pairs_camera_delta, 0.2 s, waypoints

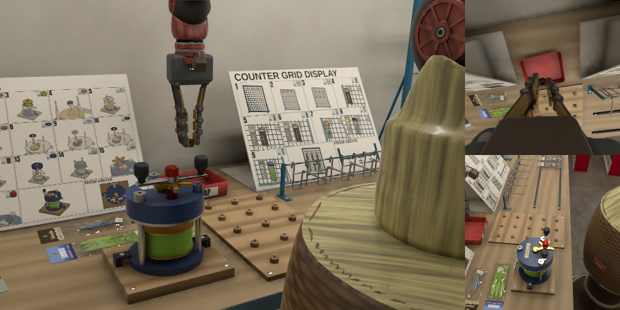R -95 -42 1040, -2 96 27, 93 -8 36, 16. Camera 385, 2 -96 -28

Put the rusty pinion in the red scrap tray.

position x=-1 y=+35 z=+9 rotation rx=+0.3 ry=-0.1 rz=+0.2 grip=-7
